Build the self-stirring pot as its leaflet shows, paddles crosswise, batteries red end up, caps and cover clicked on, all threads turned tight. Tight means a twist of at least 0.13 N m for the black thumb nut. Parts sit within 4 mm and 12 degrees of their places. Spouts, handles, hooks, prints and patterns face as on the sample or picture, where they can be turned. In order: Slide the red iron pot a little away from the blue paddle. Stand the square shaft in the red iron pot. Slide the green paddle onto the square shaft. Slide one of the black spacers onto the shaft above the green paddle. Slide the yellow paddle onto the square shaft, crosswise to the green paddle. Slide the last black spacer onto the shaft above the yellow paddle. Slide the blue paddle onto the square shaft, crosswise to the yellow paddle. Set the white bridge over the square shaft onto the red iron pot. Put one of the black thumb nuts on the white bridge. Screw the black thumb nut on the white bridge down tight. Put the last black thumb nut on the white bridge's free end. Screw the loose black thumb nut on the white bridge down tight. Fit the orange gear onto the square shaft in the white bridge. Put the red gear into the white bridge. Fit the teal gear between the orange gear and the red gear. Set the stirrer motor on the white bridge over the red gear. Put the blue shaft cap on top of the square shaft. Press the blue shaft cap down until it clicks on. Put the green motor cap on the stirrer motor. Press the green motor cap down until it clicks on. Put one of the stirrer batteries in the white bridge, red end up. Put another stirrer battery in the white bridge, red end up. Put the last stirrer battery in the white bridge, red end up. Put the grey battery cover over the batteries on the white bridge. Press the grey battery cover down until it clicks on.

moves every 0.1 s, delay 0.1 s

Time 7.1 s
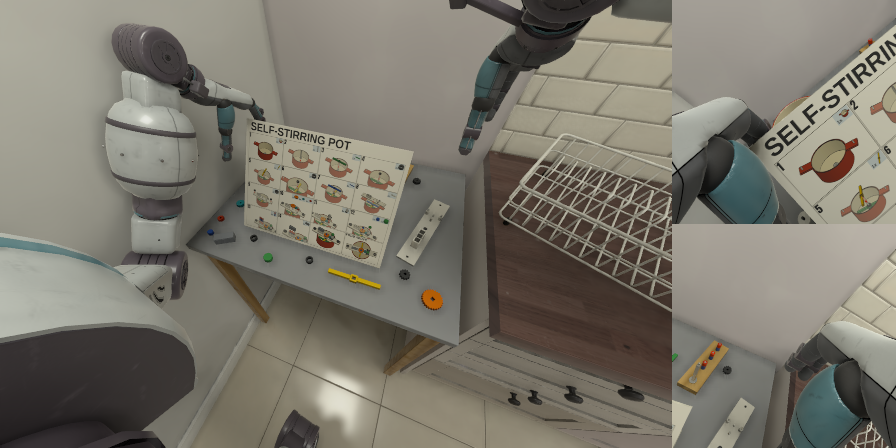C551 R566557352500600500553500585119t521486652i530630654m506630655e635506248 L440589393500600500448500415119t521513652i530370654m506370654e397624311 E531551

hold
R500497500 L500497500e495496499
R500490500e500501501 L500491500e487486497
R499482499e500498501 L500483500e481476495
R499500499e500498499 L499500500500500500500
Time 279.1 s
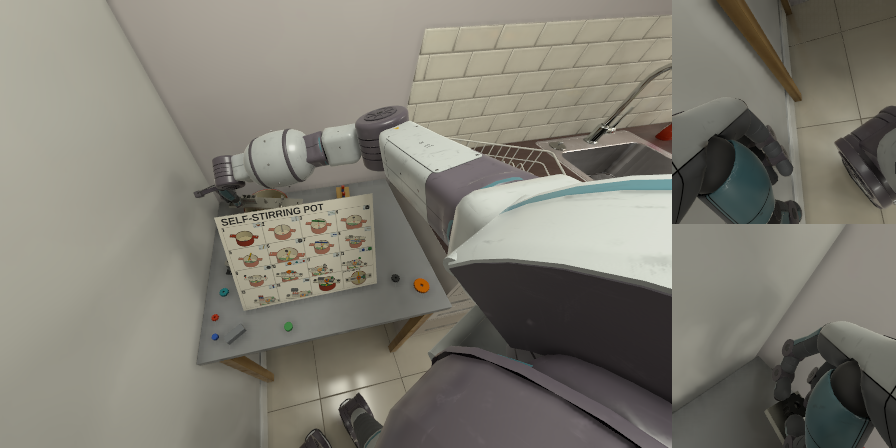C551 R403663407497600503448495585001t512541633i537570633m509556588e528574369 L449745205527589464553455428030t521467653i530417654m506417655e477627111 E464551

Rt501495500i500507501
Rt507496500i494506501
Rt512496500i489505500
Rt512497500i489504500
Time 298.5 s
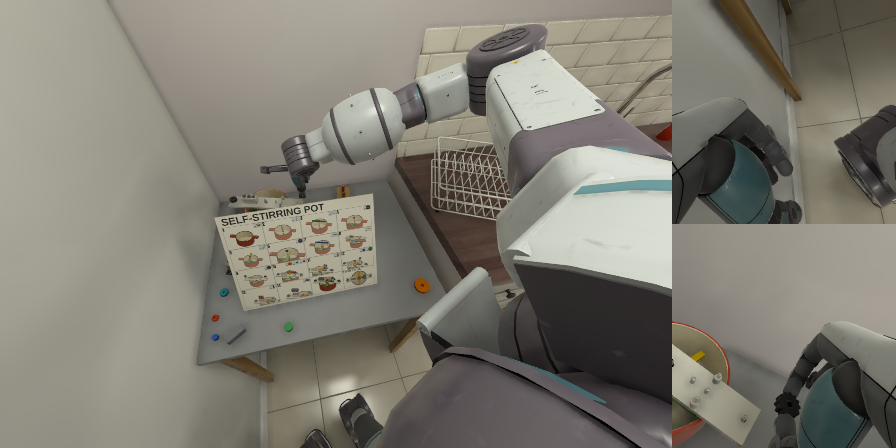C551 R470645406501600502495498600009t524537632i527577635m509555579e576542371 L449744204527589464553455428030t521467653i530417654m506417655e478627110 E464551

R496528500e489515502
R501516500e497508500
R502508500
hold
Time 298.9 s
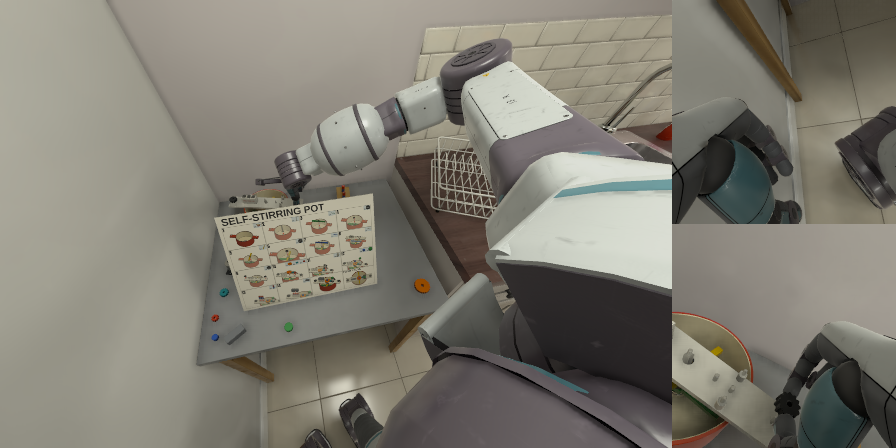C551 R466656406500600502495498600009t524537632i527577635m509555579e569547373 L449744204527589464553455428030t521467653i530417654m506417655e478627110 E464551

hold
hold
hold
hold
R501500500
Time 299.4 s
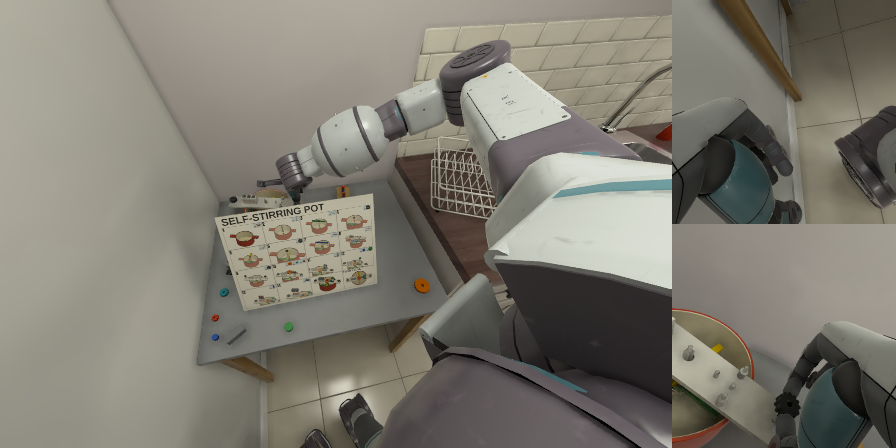C551 R466657406500600503495497600009t524537632i527577635m509555579e569548373 L449744204527589464553455428030t521467653i530417654m506417655e478627110 E464551

hold
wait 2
R500501500
R501503499501500500500
R501505499502500500500
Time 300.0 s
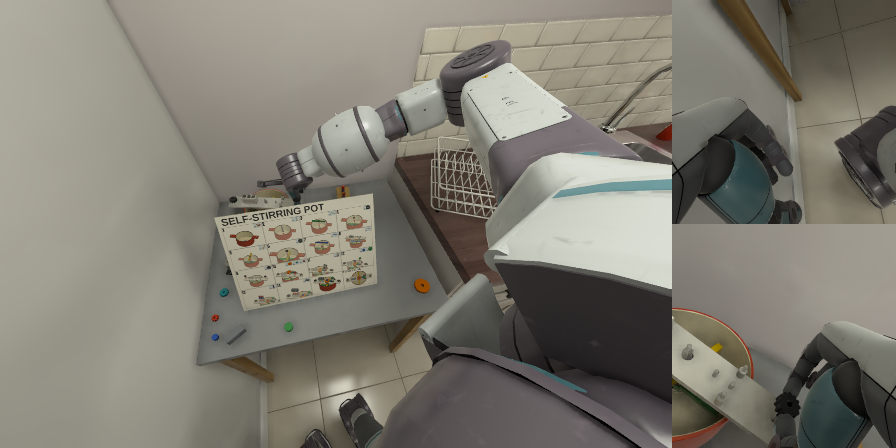C551 R466657406500600503495497600009t524537632i527577635m509555579e569548373 L449744204527589464553455428030t521467653i530417654m506417655e478627110 E464551

R501505499502500500500
R500505499
R500505499t502505499i501493497m500501500
R500506500
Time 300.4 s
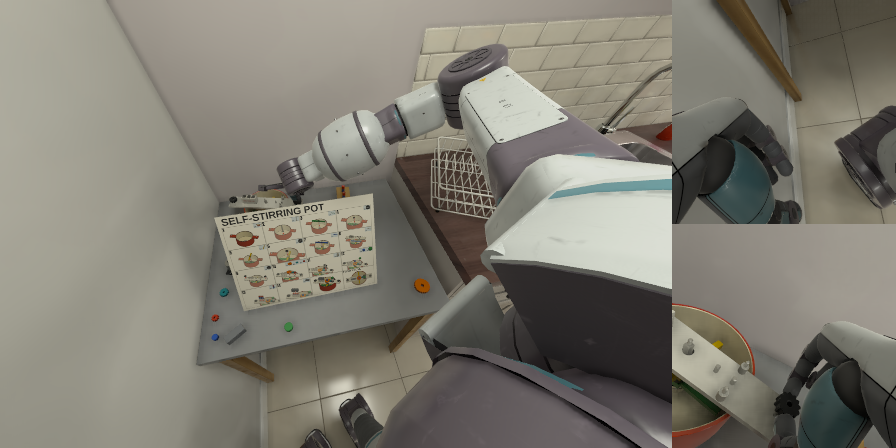C551 R467659406500600505495495600009t524537632i527577635m509555579e569549373 L449744204527589464553455428030t521467653i530417654m506417655e478627110 E464551

R500506500
R500506500
R500505500
R500504500
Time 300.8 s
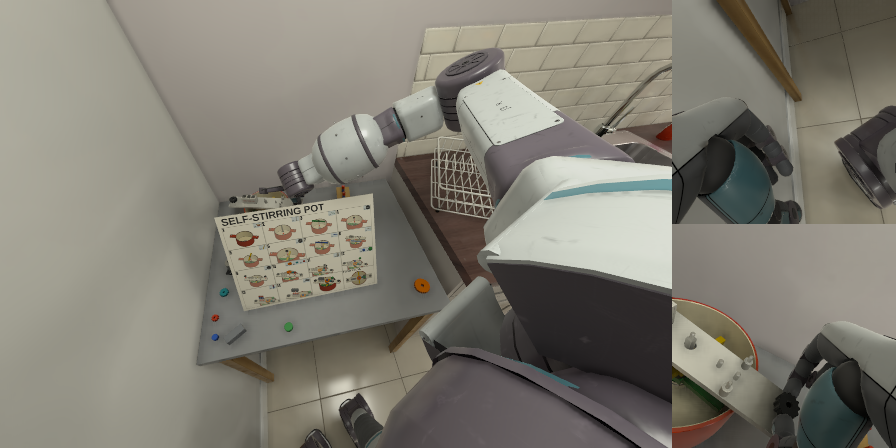C551 R467662406500600505495495600010t525536633i527576635m509556579e568551373 L449744204527589464553455428030t521467653i530417654m506417655e478627110 E464551

hold
hold
R500500500
hold
hold
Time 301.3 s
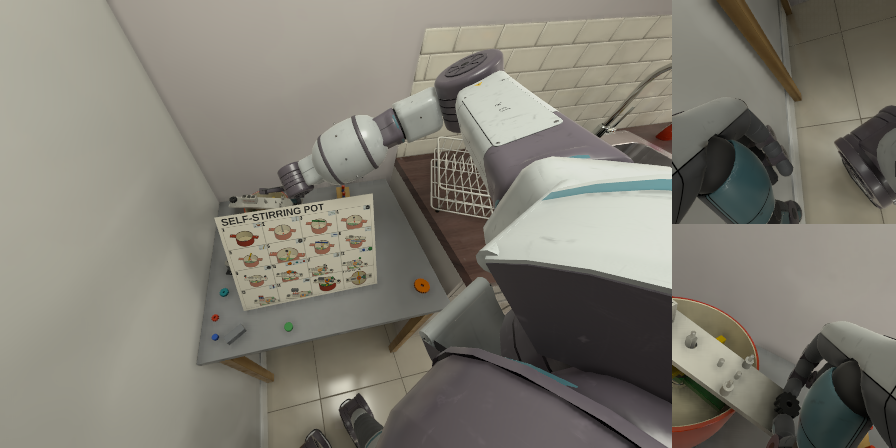C551 R467662406500600505495495600010t525536633i527576635m509556579e568551373 L449744204527589464553455428030t521467653i530417654m506417655e478627110 E464551

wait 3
Rt500503499i500498499m500500501
Rt500499500i500504500m500500502
Rt499497500i501504500m500500503
Rt495498500i505502500m500500503
Rt489500500i510499500m500500503
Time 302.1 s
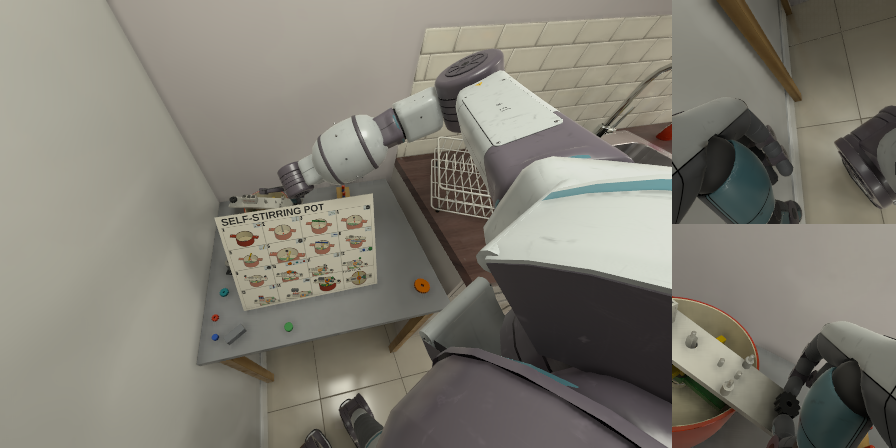C551 R467662406500600505495495600013t525535633i527580635m509556581e568551373 L449744204527589464553455428030t521467653i530417654m506417655e478627110 E464551

Rt487503500i513496500m500500503
Rt489505500i509495500
R500500500t496505500i504494500m500500502
Rt502507499i498493498
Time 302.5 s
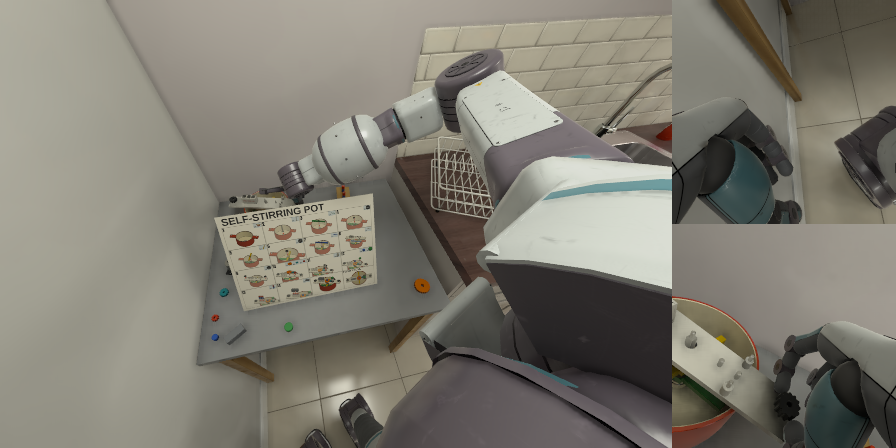C551 R467662406500600505495495600010t511536633i540577635m509556584e568551373 L449744204527589464553455428030t521467653i530417654m506417655e478627110 E464551

Rt505508499i496492498
Rt505505499i496494498m500500501
Rt505503499i496496498
Rt506502499i496497498 L500500500
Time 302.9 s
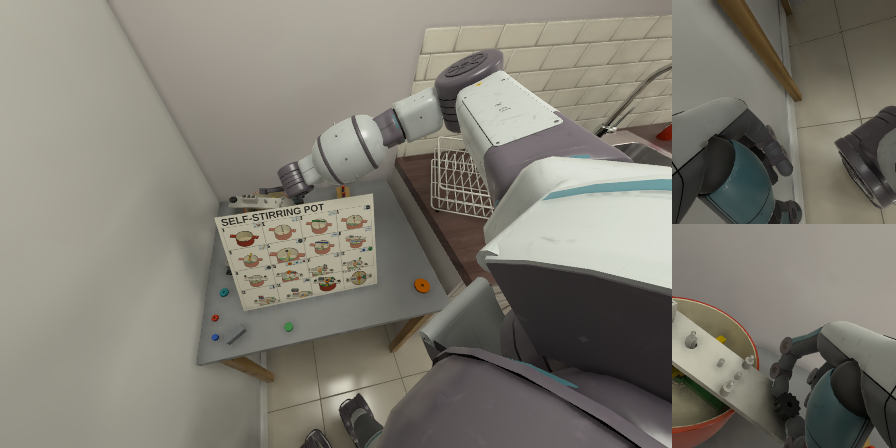C551 R467662406500600505495495600002t512542633i540572635m509556586e568551373 L449744204527589464553455428030t521467653i530417654m506417655e478627110 E464551

Rt507502499i495497498
Rt507502499i494497498
Rt508503498i494497497
Rt508503498i494497497m500500501
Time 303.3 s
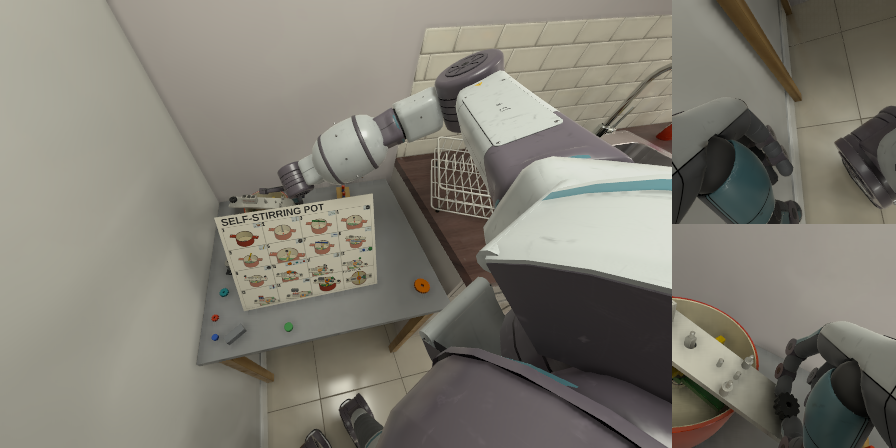C551 R467662406500600505495495600006t517539633i535574635m509556586e568551373 L449744204527589464553455428030t521467653i530417654m506417655e478627110 E464551

Rt508504498i495496498
Ri496495498
Rt503499500i497500500
Rt502498499i499503499
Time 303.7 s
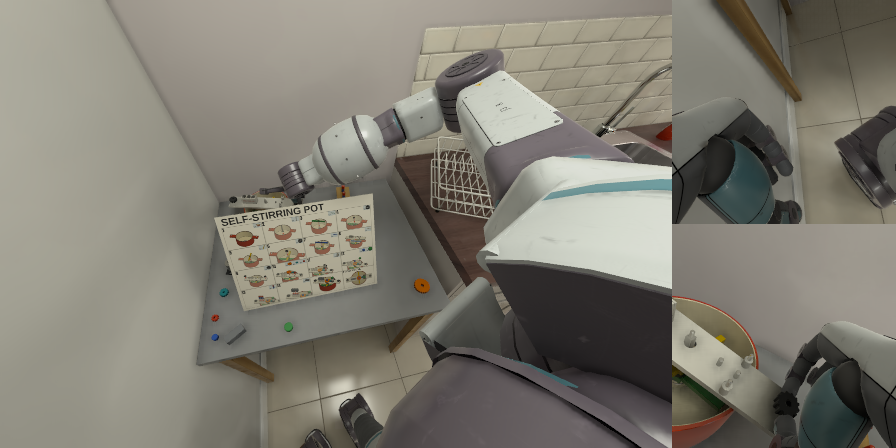C551 R467662406500600505495495600009t524537633i528577635m509556587e568551373 L449744204527589464553455428030t521467653i530417654m506417655e478627110 E464551

Rt501497499i500504499
Rt497498499i503503499
Rt491500500i508500500
Rt487502500i512497500
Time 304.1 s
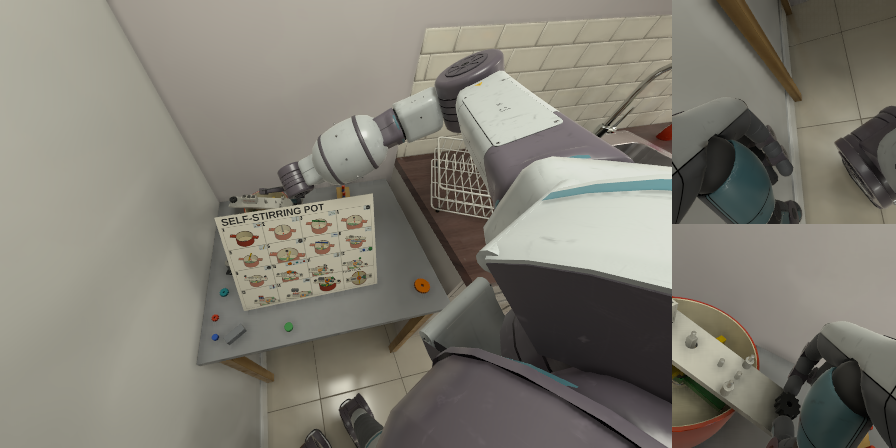C551 R467662406500600505495495600014t525533632i528580634m509556587e568551373 L449744204527589464553455428030t521467653i530417654m506417655e478627110 E464551

Rt487504500i511495500
Rt493505500i506494500
Rt500507500i500493500
Rt504508499i496493498
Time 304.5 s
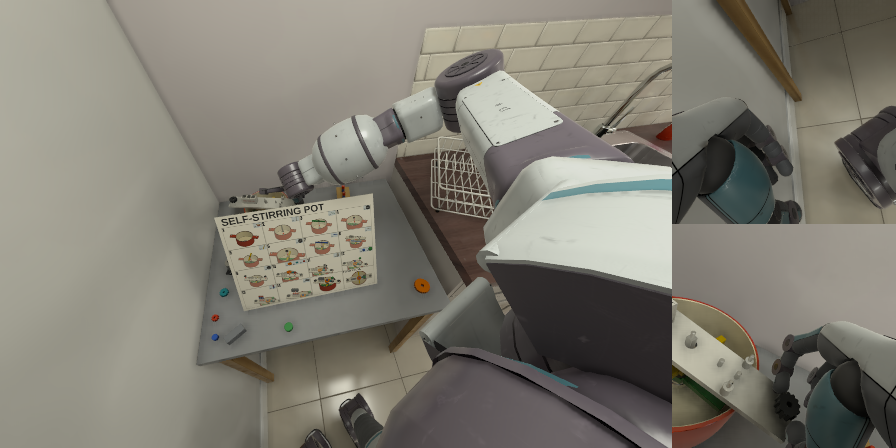C551 R467662406500600505495495600008t510537633i541576634m509556587e568551373 L449744204527589464553455428030t521467653i530417654m506417655e478627110 E464551

Rt505507499i496493498
Rt505504499i496495498
Rt506503499i496496498
Rt507502499i495497498
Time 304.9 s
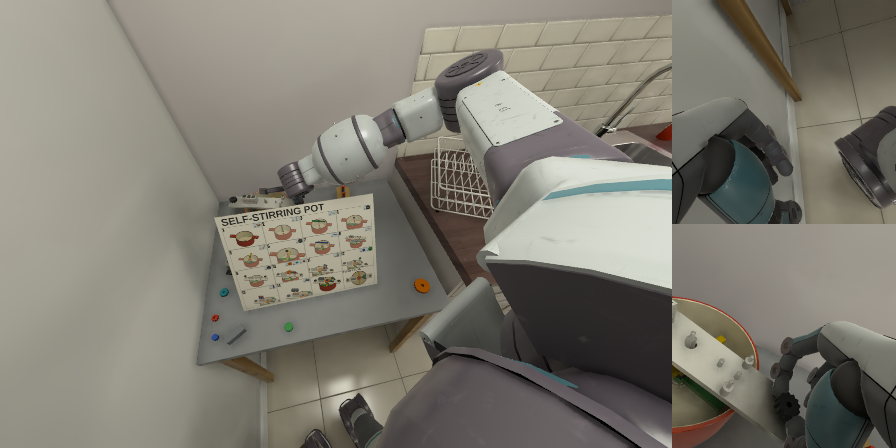C551 R467662406500600505495495600002t512542633i539572635m509556587e568551373 L449744204527589464553455428030t521467653i530417654m506417655e478627110 E464551

Rt508502499i495497498
Rt508502498i494497497
Rt509503498i494497497
Rt508503498i494496497
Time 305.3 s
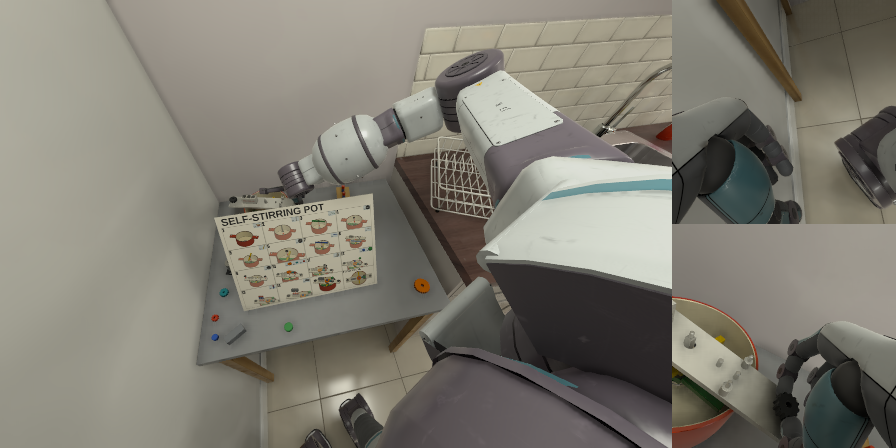C551 R467662406500600505495495600007t517538633i534575635m509556587e568551373 L449744204527589464553455428030t521467653i530417654m506417655e478627110 E464551

Rt508504498i496496498
Ri498495498
Rt502498500i499502500
Rt501497500i500504500
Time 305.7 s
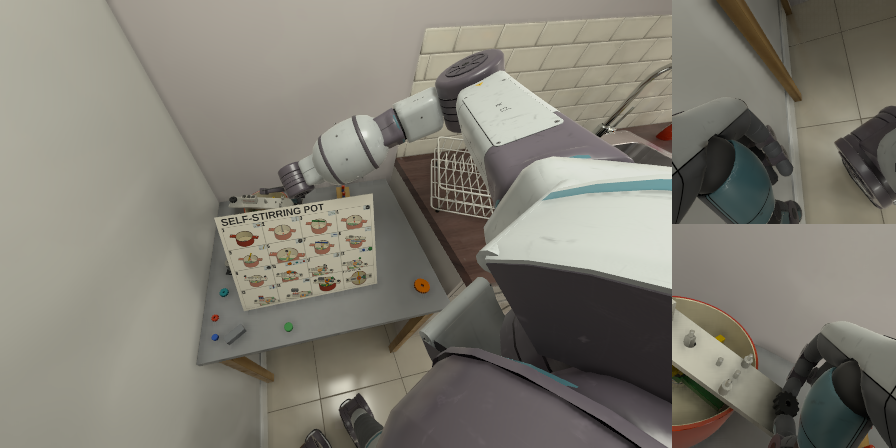C551 R467662406500600505495495600009t525537633i527577635m509556587e568551373 L449744204527589464553455428030t521467653i530417654m506417655e478627110 E464551

Rt499498500i501504500
Rt494499500i506501500
Rt488501500i511498500
Rt486503500i512495500
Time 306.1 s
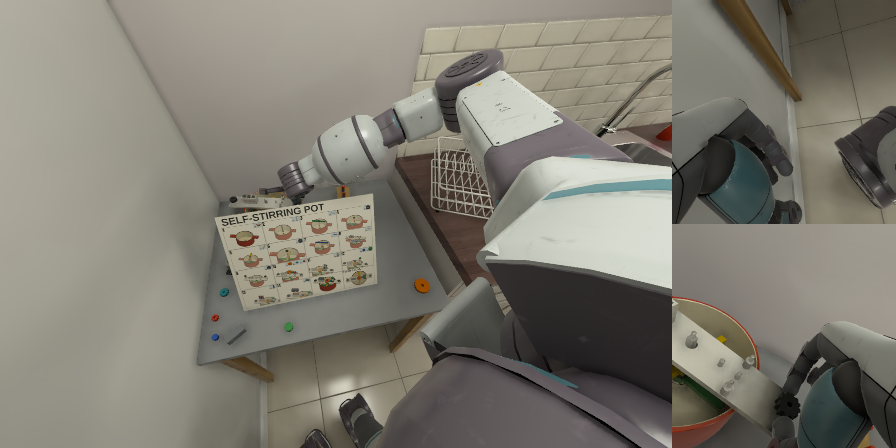C551 R467662406500600505495495600014t523534633i529581635m509556587e568551373 L449744204527589464553455428030t521467653i530417654m506417655e478627110 E464551

Rt491505499i508495499
Rt497506499i502494499
Rt503507499i498493498
Rt505507499i496492498
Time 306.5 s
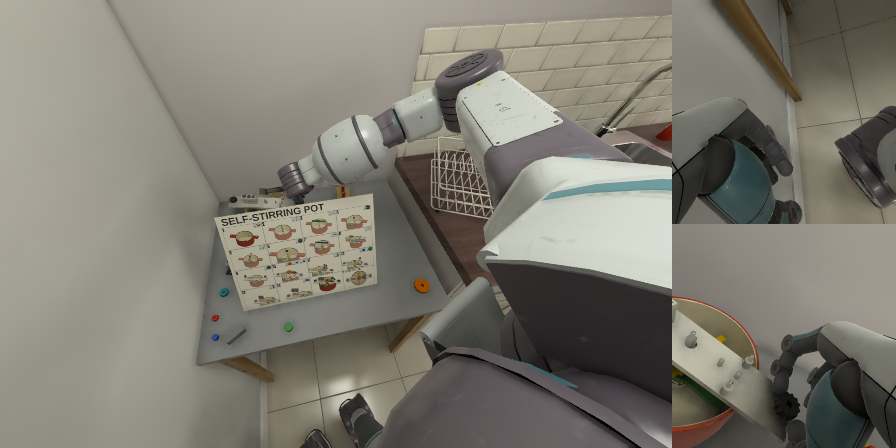C551 R467662406500600505495495600006t510539633i541575634m509556587e568551373 L449744204527589464553455428030t521467653i530417654m506417655e478627110 E464551

Rt505504500i496495499
Rt505503499
Rt506502499i496497498
Rt507502499i495497498
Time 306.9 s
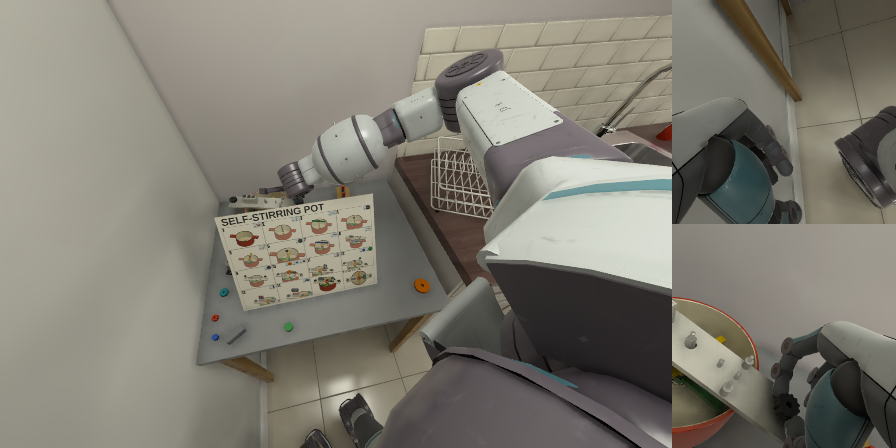C551 R467662406500600505495495600003t513541633i539572635m509556587e568551373 L449744204527589464553455428030t521467653i530417654m506417655e478627110 E464551

Rt508502498i494498497
Rt508502498i493497497
Rt509503498i494497498
Rt508504498i495496498
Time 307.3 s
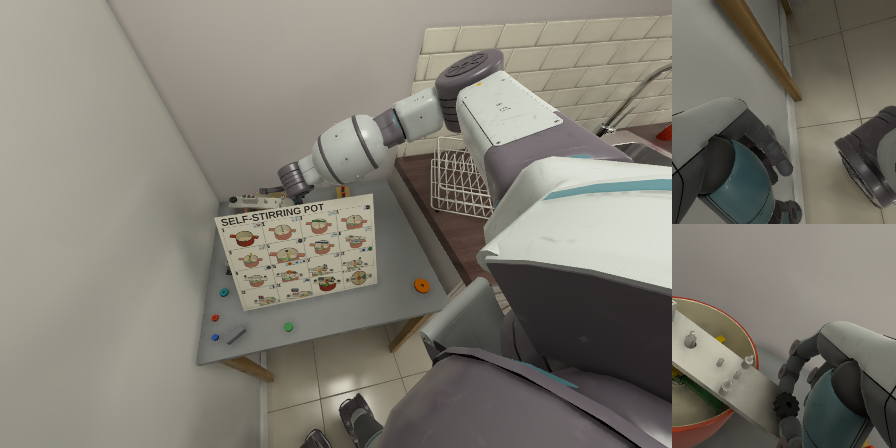C551 R467662406500600505495495600007t519538633i533575635m509556587e568551373 L449744204527589463553455428030t521467653i530417654m506417655e478627110 E464551

Ri497495498
Rt503499500i498501500
Rt501497500i499504500
Ri501504500
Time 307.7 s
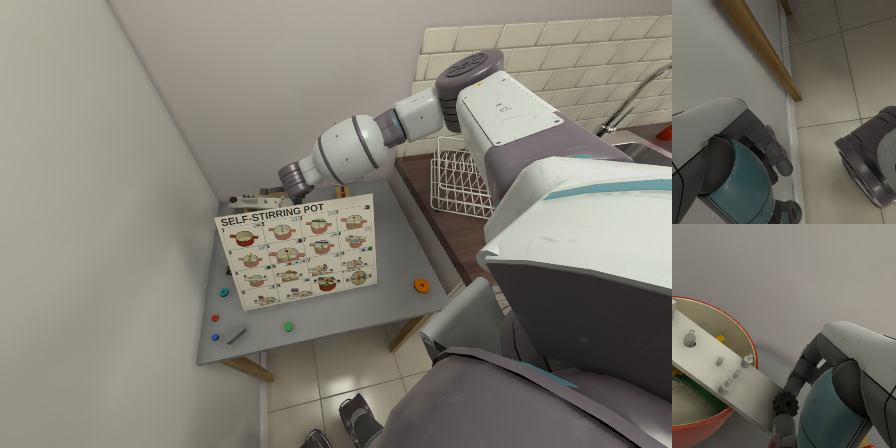C551 R467662406500600505495495600010t525536633i527577635m509556587e568551373 L449744204527589464553455428030t521467653i530417654m506417655e478627110 E464551

Rt497498499i504502499
Rt491500500i509499500
Rt486503500i512496500
Rt487504500i510495500
